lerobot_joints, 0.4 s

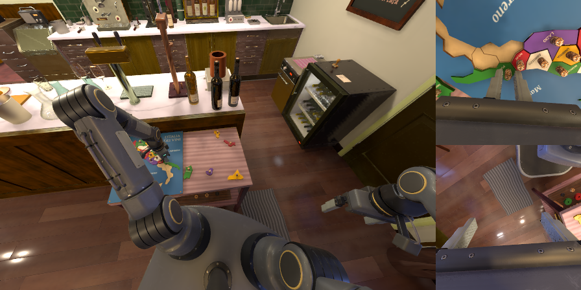R joints -5 -21 -16 126 -27 73 -2, 236 -330 287, 0 0 -100, 0 100 0, 110. L joints 35 36 -3 106 -29 29 -42, 370 436 35, 0 -1 -100, 48 88 0, 19. Torso joints 493. Base. Camera 42 21 766, 56 16 -81, 28 -96 0
{"right_j1.pos": -5.5, "right_j2.pos": -21.3, "right_j3.pos": -16.0, "right_j4.pos": 126.4, "right_j5.pos": -26.9, "right_j6.pos": 72.6, "right_j7.pos": -1.8, "right_grip.pos": 100, "left_j1.pos": 35.1, "left_j2.pos": 35.7, "left_j3.pos": -3.4, "left_j4.pos": 106.0, "left_j5.pos": -28.7, "left_j6.pos": 29.1, "left_j7.pos": -42.0, "left_grip.pos": 17, "t1.pos": 493.5, "forward.pos": 0.0, "left.pos": 0.0, "turn_left.pos": 0.0}

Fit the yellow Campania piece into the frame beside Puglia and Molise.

{"right_j1.pos": -5.5, "right_j2.pos": -21.3, "right_j3.pos": -16.0, "right_j4.pos": 126.4, "right_j5.pos": -26.9, "right_j6.pos": 72.6, "right_j7.pos": -1.8, "right_grip.pos": 100, "left_j1.pos": 34.4, "left_j2.pos": 33.0, "left_j3.pos": -2.9, "left_j4.pos": 106.2, "left_j5.pos": -27.7, "left_j6.pos": 31.8, "left_j7.pos": -41.7, "left_grip.pos": 17, "t1.pos": 493.5, "forward.pos": 0.0, "left.pos": 0.0, "turn_left.pos": 0.0}
